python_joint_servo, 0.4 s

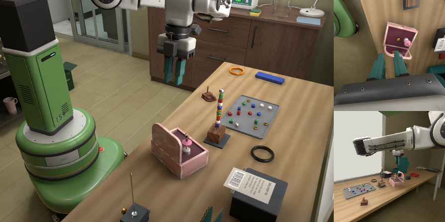R joints -28 80 76 116 -89 -99 10, 659 -209 1016, -2 -14 -99, 99 -13 -1, 23. Torso joints 394. Base. Camera 921 -912 1413, -31 77 -56, 93 37 0
arm.servo_j([-0.482, 1.404, 1.322, 2.021, -1.557, -1.726, 0.178])
arm.gripper.move(0.023)
torso.move(0.394)
base.move(0.000, 0.000, 0.000)

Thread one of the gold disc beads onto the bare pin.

base.move(0.010, -0.079, 0.243)
